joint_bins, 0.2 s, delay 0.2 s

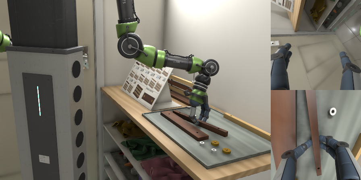R joints 73 0 81 -17 -103 -37, 169 -561 32, 17 -12 -98, 79 -58 20, 16, tips 0 -18 146, 12 16 147, -12 16 147. L joints -9 -48 111 0 -53 -1, 236 193 66, 76 -13 -64, -63 11 -77, 126, tips 0 75 145, 12 -74 147, -12 -74 147. Torso joints 790. Base. Camera -929 -583 475, 92 27 -28, 29 -96 2

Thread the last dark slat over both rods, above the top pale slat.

116 124 149 121 119 106 0 128 135 124 128 122 126 128 122 126 128 128 128 128 128 128 255 128 128 128 128 128 128 128 128 128 128 128 128 128
